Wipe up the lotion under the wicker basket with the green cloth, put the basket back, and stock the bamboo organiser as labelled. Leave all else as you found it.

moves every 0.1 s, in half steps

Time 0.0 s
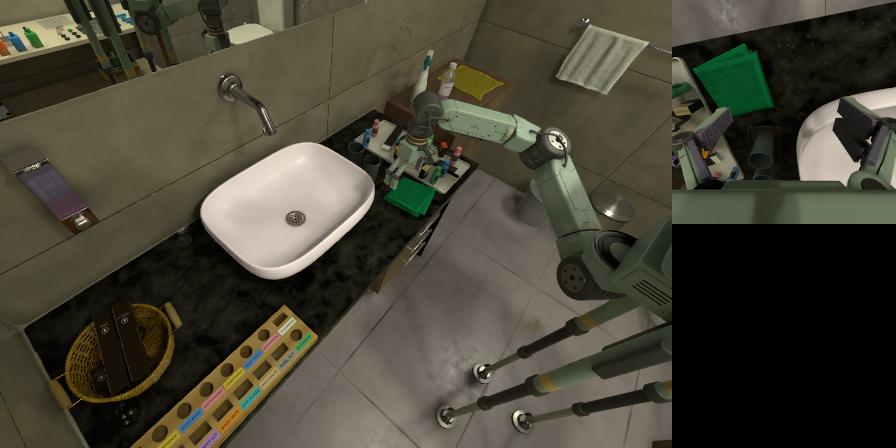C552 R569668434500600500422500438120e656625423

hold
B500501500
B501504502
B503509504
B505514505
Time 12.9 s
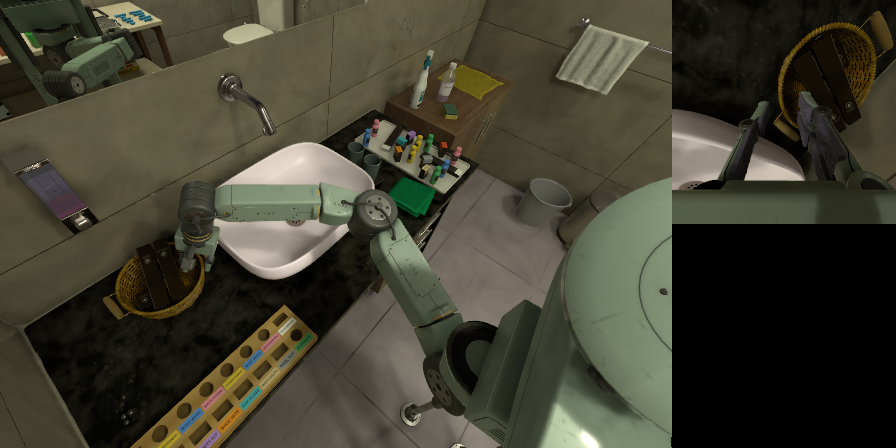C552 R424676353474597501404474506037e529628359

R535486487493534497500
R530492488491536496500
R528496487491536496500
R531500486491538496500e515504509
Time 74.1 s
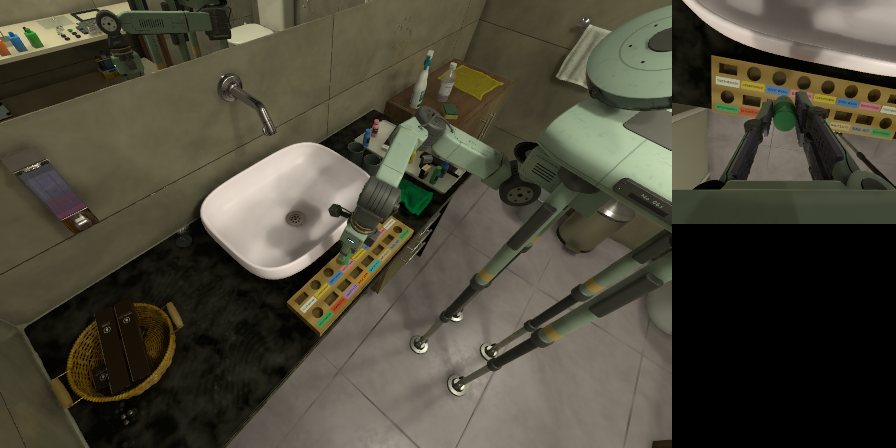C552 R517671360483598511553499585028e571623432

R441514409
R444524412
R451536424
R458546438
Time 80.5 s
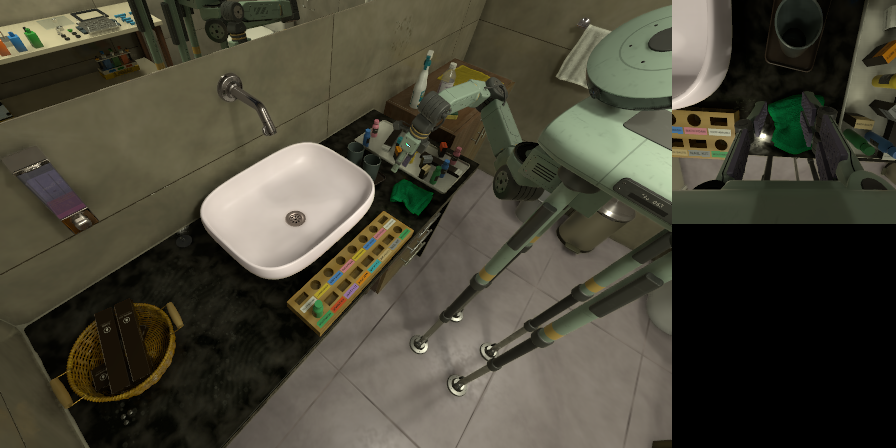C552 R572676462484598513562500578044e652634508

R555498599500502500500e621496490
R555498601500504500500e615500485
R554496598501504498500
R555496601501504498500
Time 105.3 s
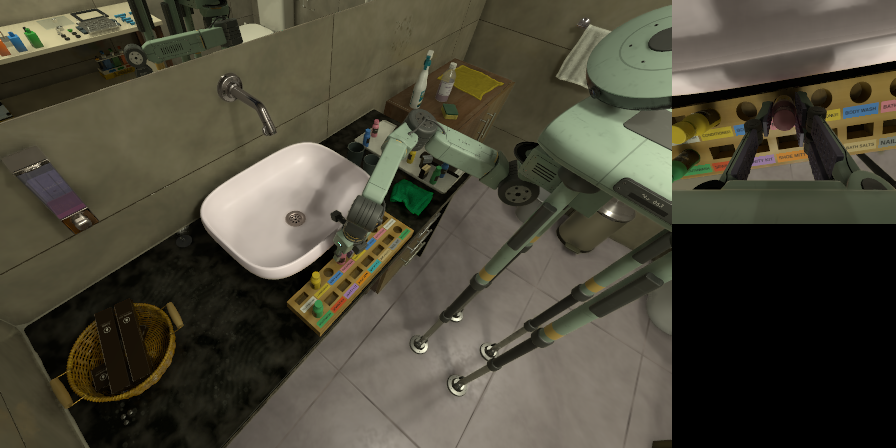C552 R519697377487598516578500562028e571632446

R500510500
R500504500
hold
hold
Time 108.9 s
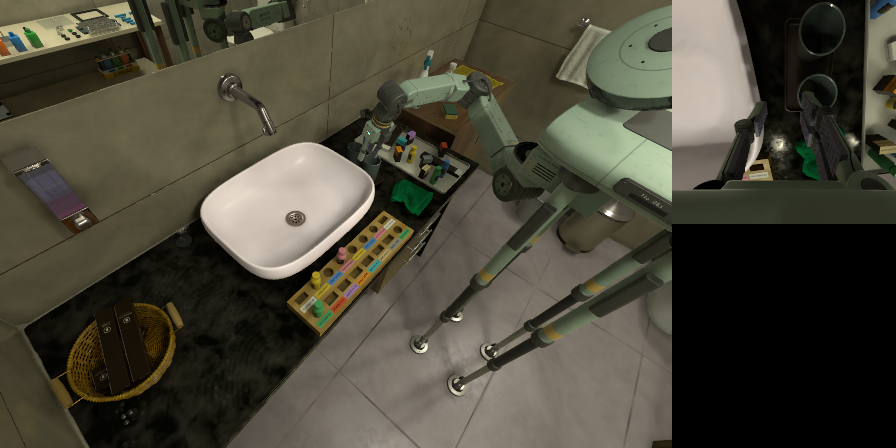C552 R543674473486598516578501562044e631628503

R526498605
R526500605
R527500608
R526500605e543520511
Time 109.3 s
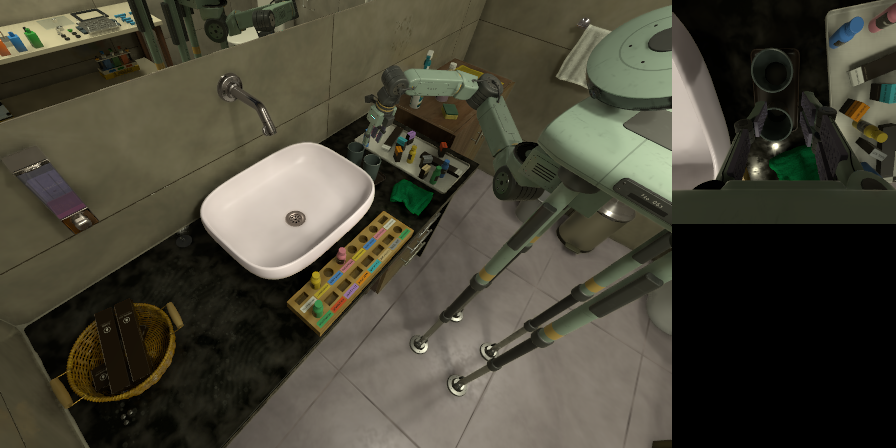C552 R548674496487598516579500562044e643630506

R526500605
R526500605
R528498606
R526500605
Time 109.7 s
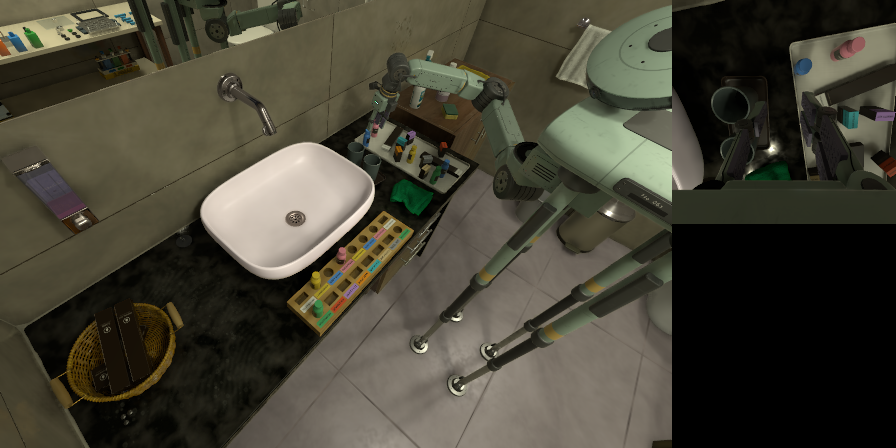C552 R554674519487598516579500562044e650634508

R524502604
R524508604
R525516602
R523528592
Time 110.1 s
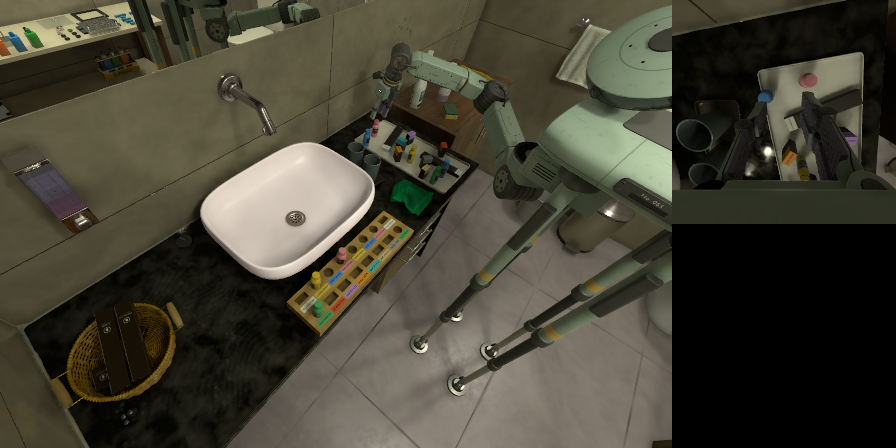C552 R560676541487598515579500562044e652636509

R520538580
R512540550
R504534520
R500520504
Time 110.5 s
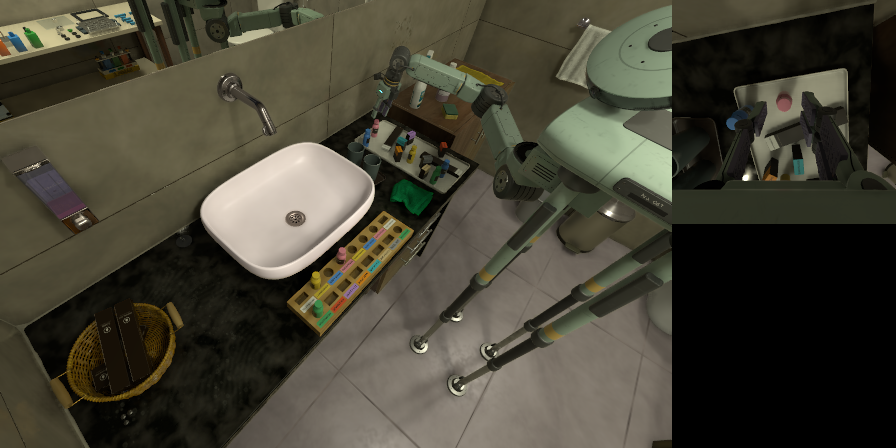C552 R563684553487598516579500562044e653641510

hold
hold
hold
hold
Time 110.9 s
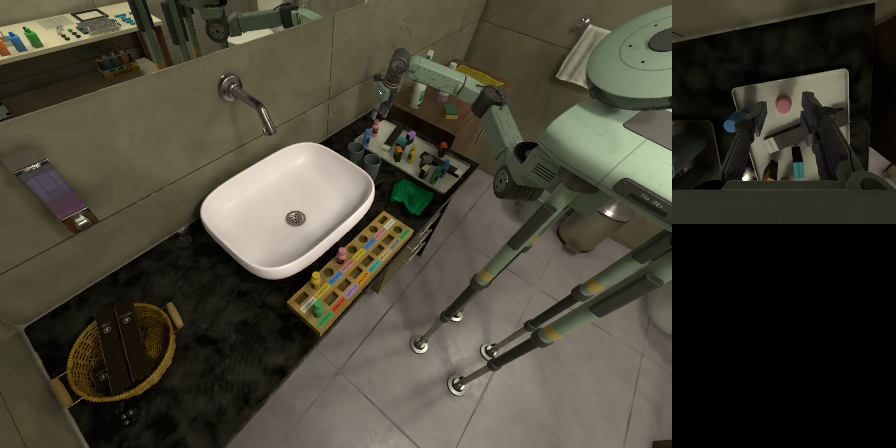C552 R562684553487598516579500562044e653641510

hold
hold
R501518498
R501536498
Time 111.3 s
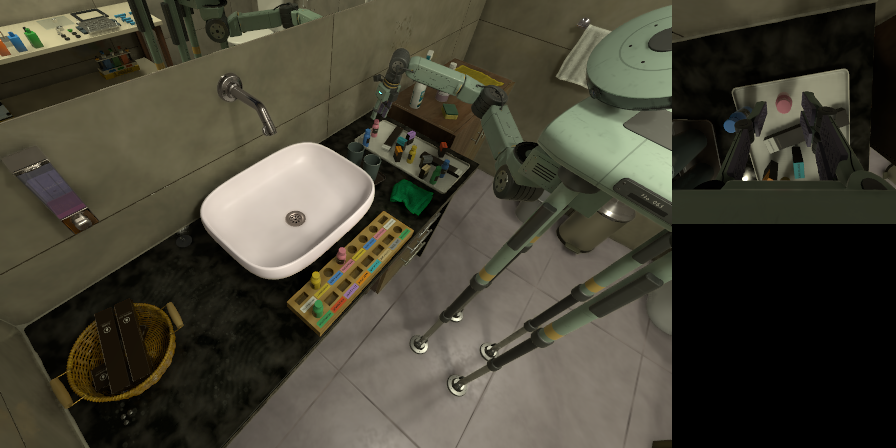C552 R562686552487598516579500562044e653642510

R501552498
R500558500
R500556500
R500542500
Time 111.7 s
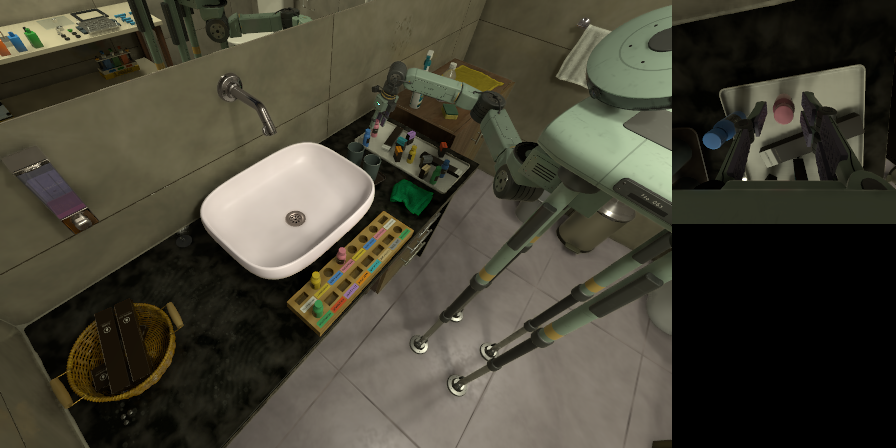C552 R563697552487598516579500562044e654647510

R500522500
hold
hold
hold
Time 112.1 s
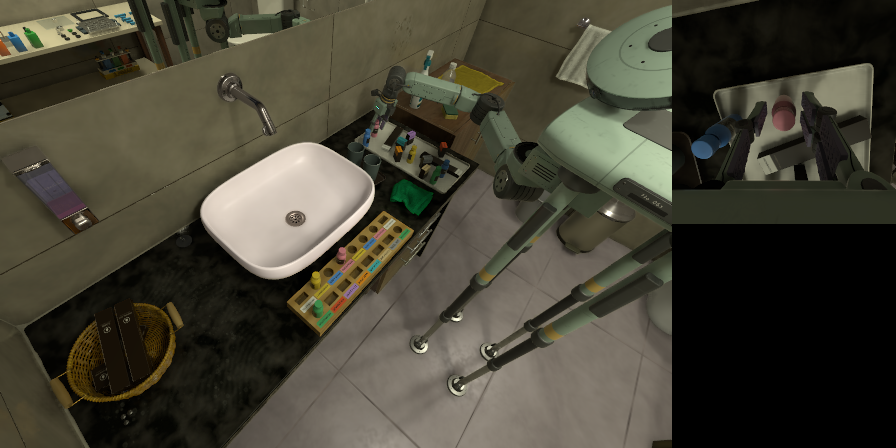C552 R563700552487598516579500562044e655649511

R500500500
R500500500500500500480
hold
hold
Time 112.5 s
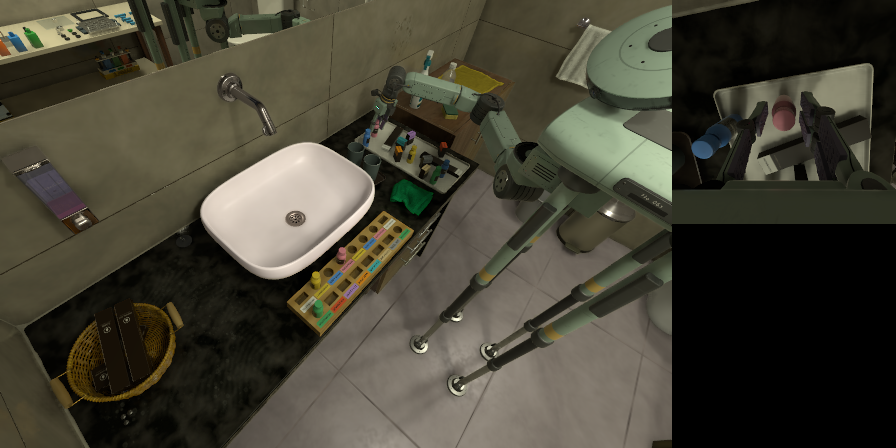C552 R563700552487598516579500562038e655649511

hold
hold
hold
hold
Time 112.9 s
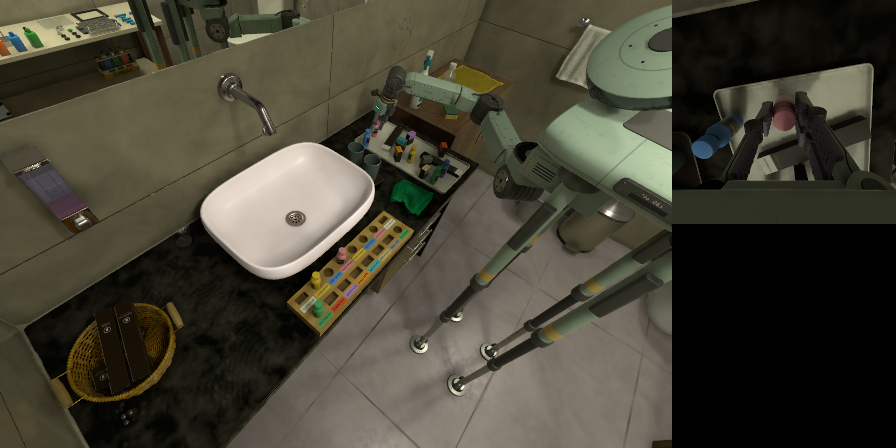C552 R563700552487598516579500562028e655649511

R500500500500500500495
hold
hold
hold
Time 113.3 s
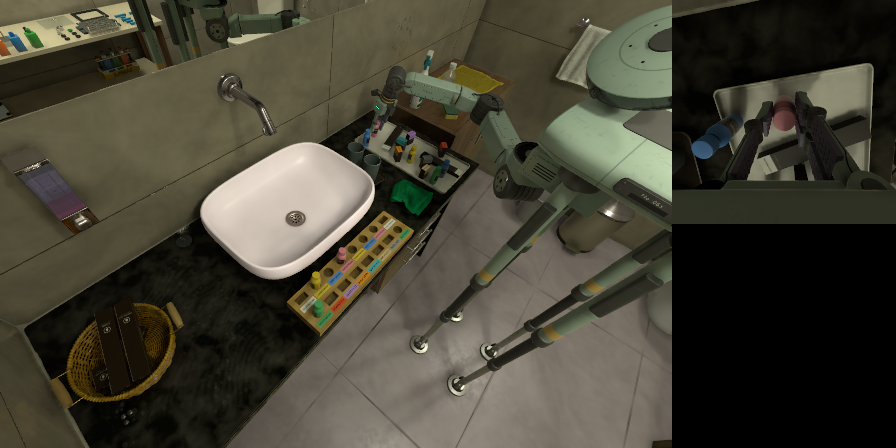C552 R563700552487598516579500562028e655649511

hold
R500484500
R499462497
R499432488
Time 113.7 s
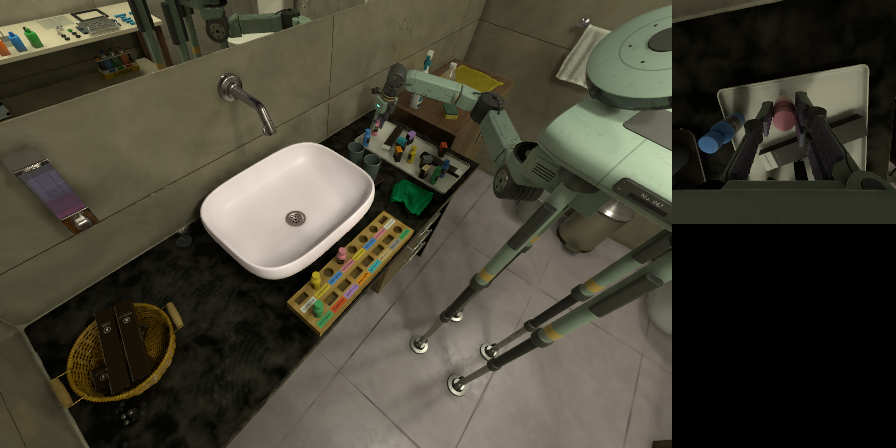C552 R562696552487598516579500562028e654647510

R497412472e498462495
R495410449
R492420428
R490440413
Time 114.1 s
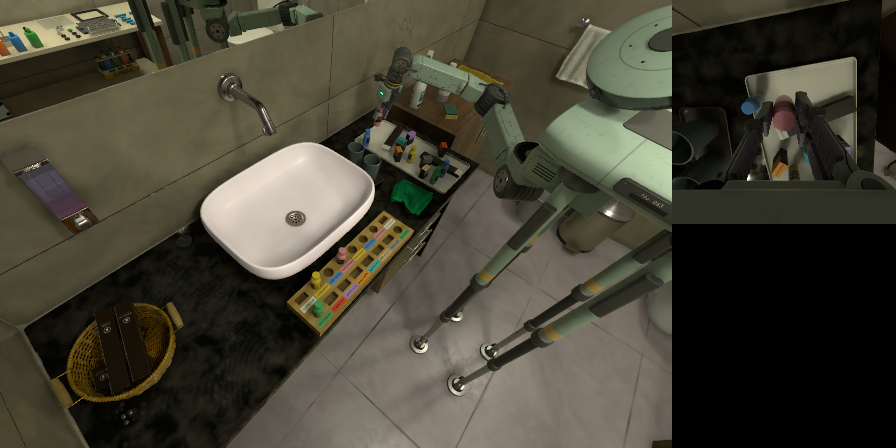C552 R562680544487598517579500562028e655638509

R490454403
R490468394
R488478388
R489486387
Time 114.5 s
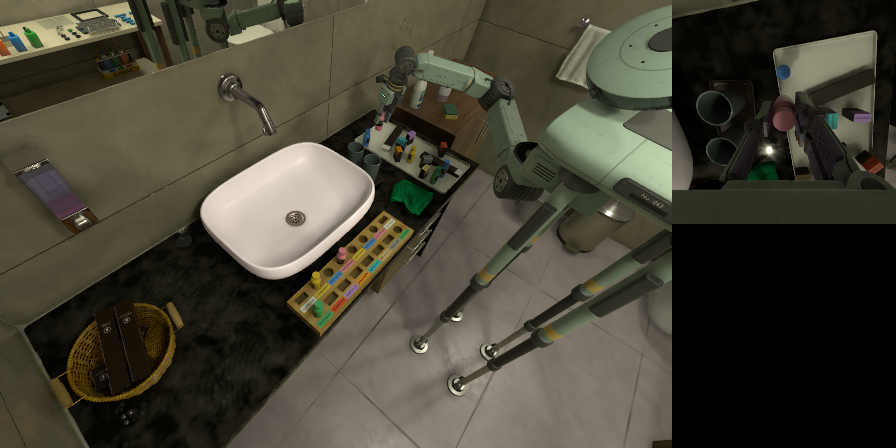C552 R559670520487598517579500562028e655632508

R489488387
R488488388
R486488388
R487488386e461484493
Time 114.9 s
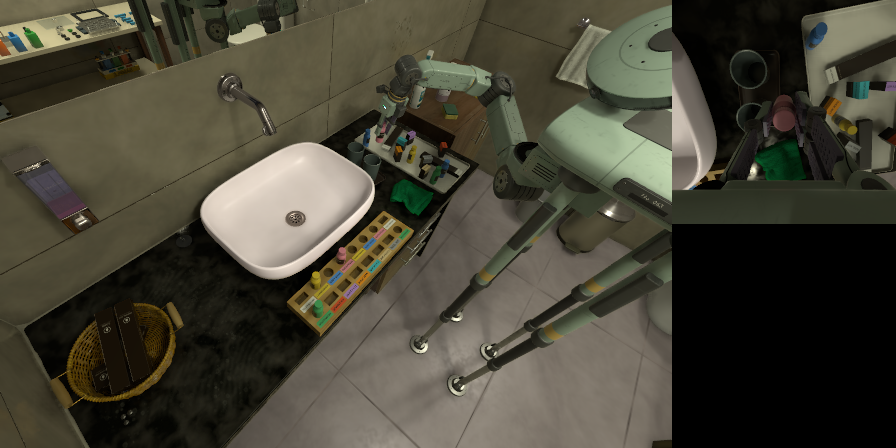C552 R557668496487598517579500562028e651627506

R487488386
R487490390
R488488388
R488486388
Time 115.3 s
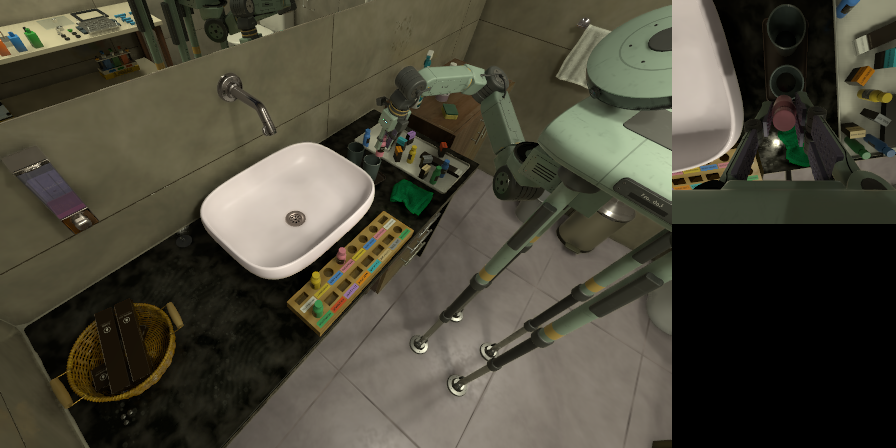C552 R554665471487598517579500562028e640622503

R489488391
R487488390
R487488390e425490472
R488490388e414506471
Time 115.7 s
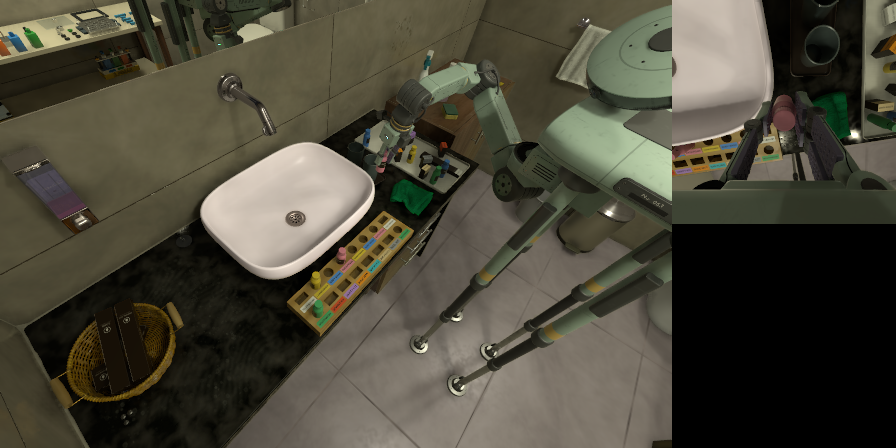C552 R552662447487598517579500562028e626616497

R487494390e418496462
R489506391e425484452
R490520394e420504454
R491538410e420530463
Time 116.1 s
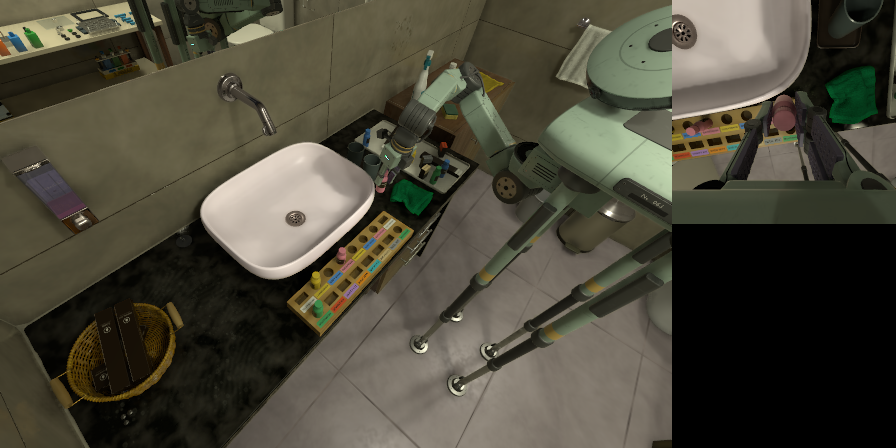C552 R550663426487598517579500561028e608615487

R492552428e436530468
R494562446e456522477
R496570461e467524485
R498578477e475530493
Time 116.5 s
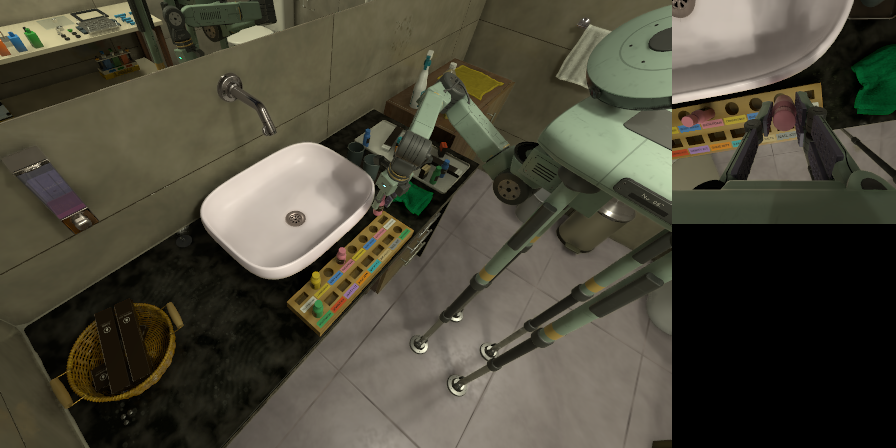C552 R548677411488598517579500562028e597621481

R499576488
R501564494
R501544498
R500522500
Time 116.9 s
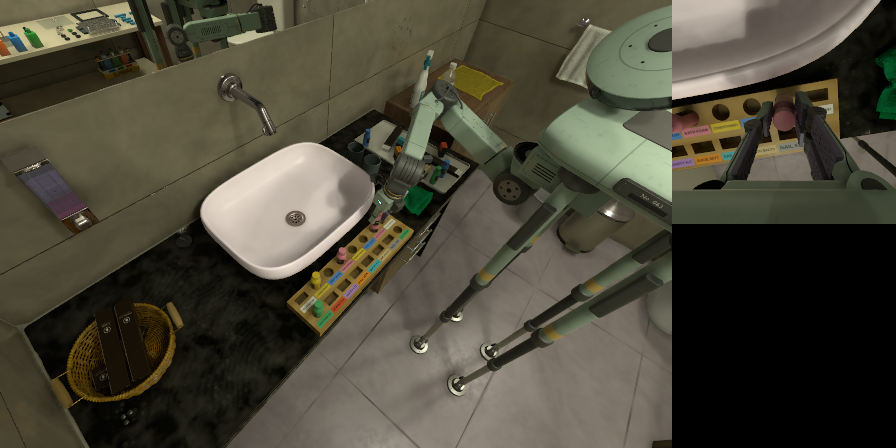C552 R548690409487598516579500562028e594626481

hold
hold
hold
hold
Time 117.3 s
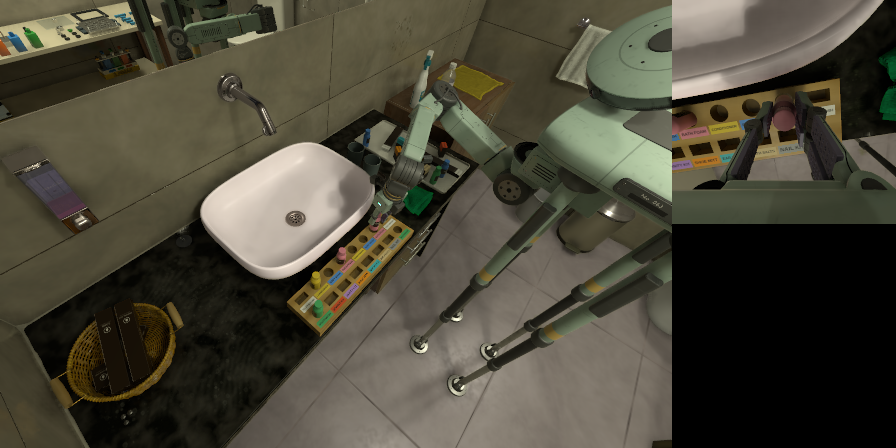C552 R548691409487598516579500562028e594627481

hold
R501500503
hold
R500500500
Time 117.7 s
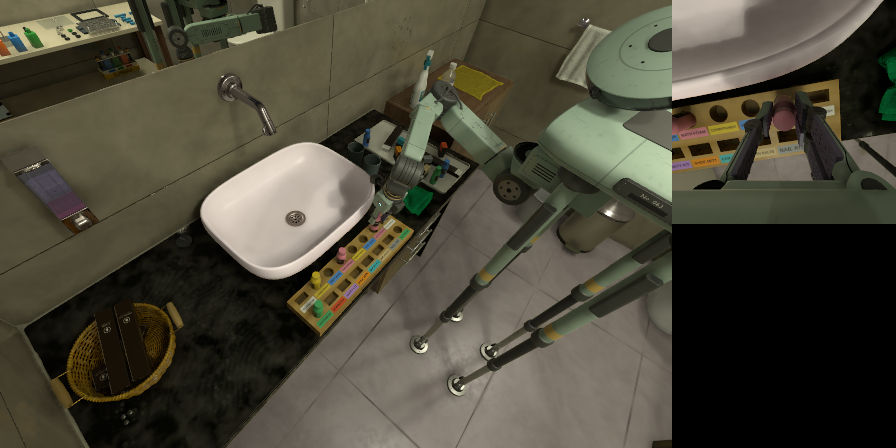C552 R548691410487598516579500562028e594627482

hold
hold
hold
hold
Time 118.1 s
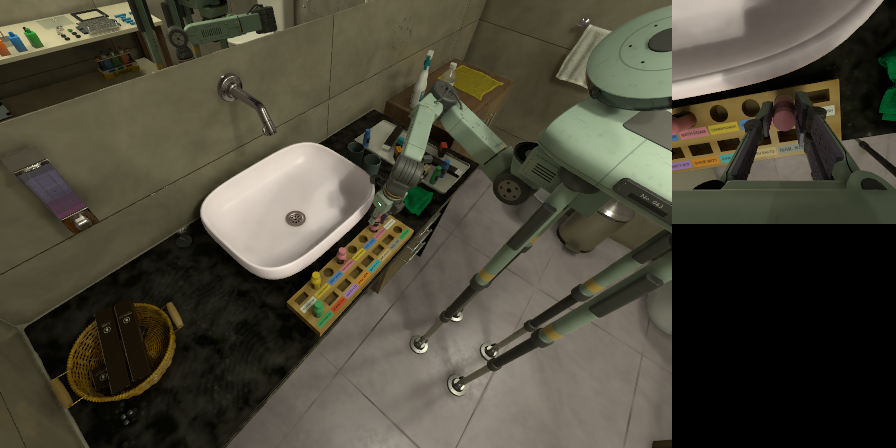C552 R548691409487598516579500562028e594627481

hold
R500504500
R500510500
R500514500
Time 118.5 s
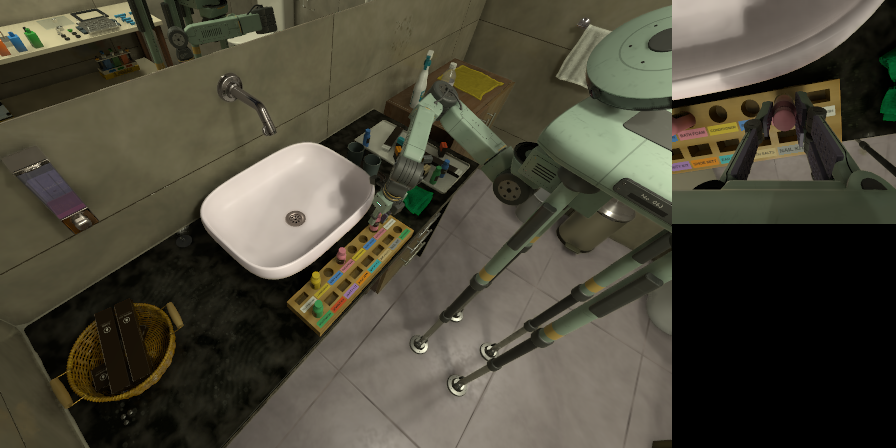C552 R548692409487598516579500562028e594627481

R500516500
R500518500
R500520500
R500522500
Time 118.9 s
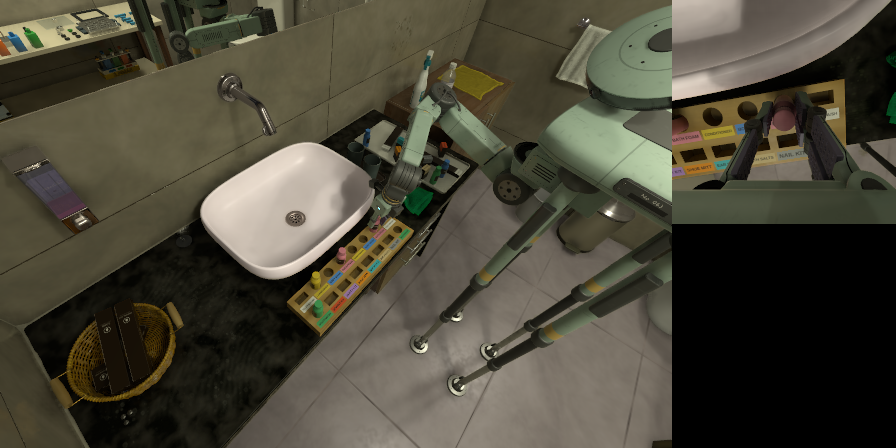C552 R548696410487598516579500562028e593629482

R500518500
R500512500
hold
hold
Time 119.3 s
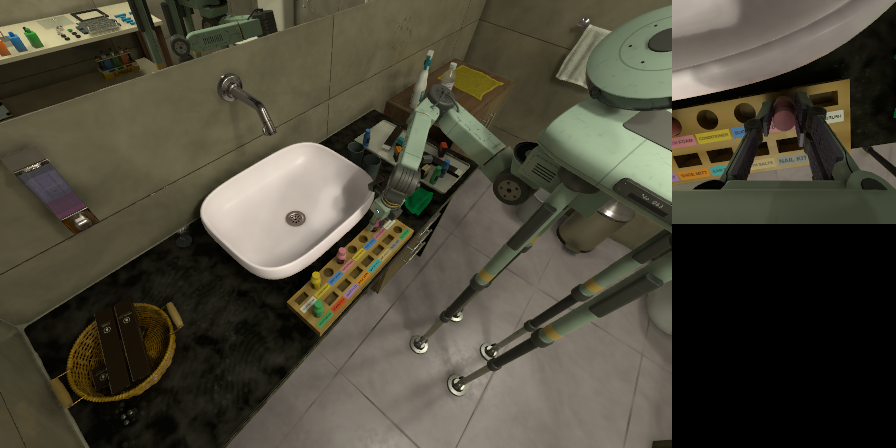C552 R548699410487598516579500562028e593630482

R500500500500500500516
hold
hold
hold
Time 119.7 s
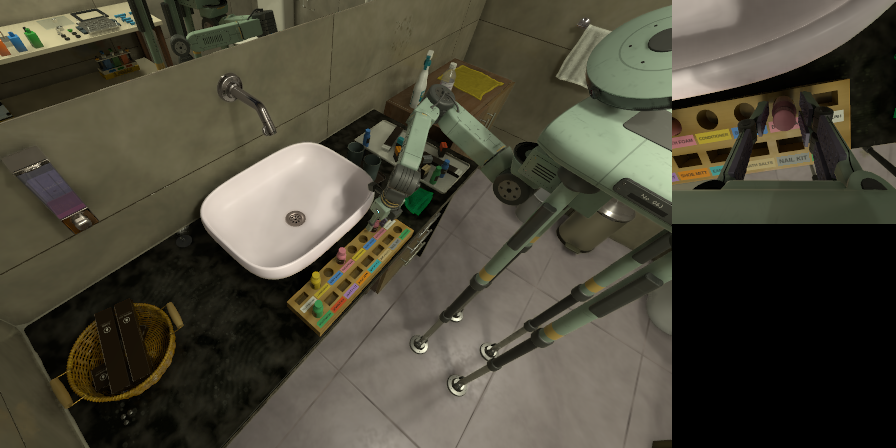C552 R548699410487598516579500562043e593630482

hold
hold
hold
hold
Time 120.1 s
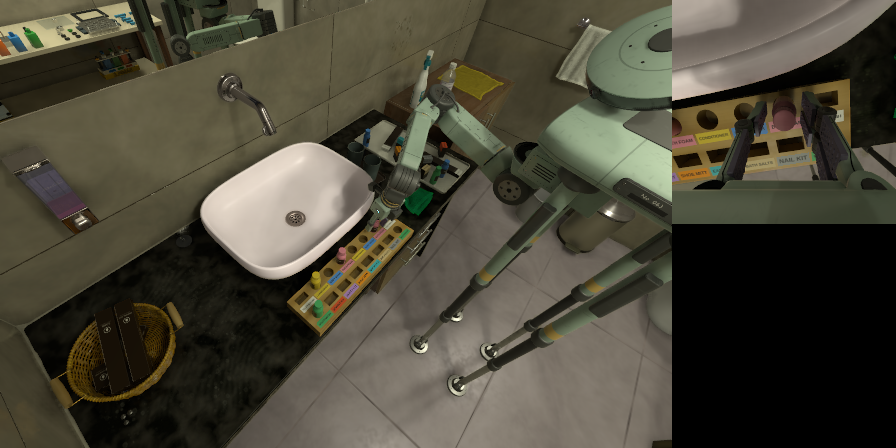C552 R548699410487598516579500562044e593630482

R500484500
R500464500
R500436500
R503416504
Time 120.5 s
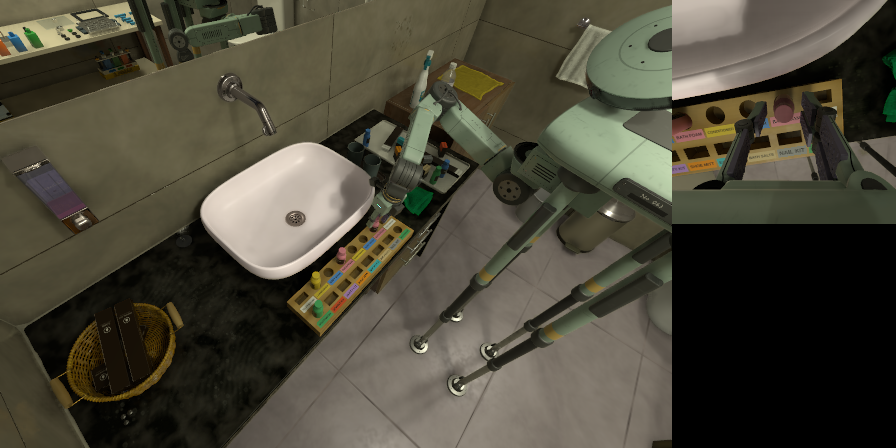C552 R548693410487598516579500562044e594626481

R512412526e533470515
R524424549
R536456574
R544486589
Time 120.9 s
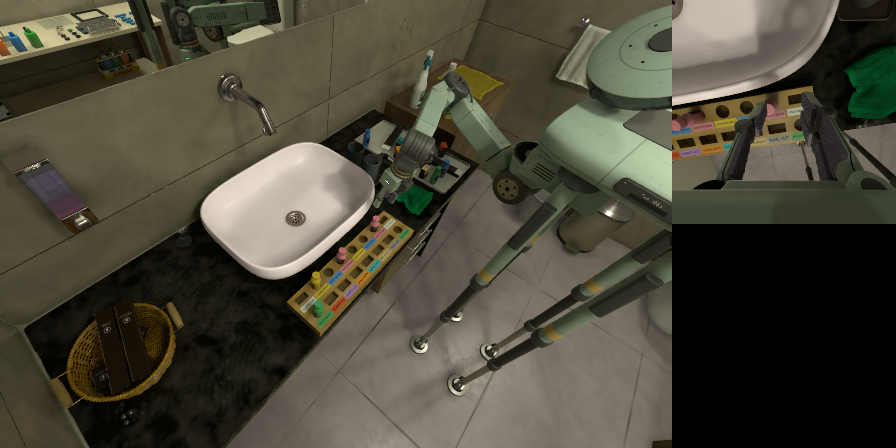C552 R553676419487598516579500562044e605621488

R549500598
R549504598e596528560
R549504598e598534555
R547504597e600536547
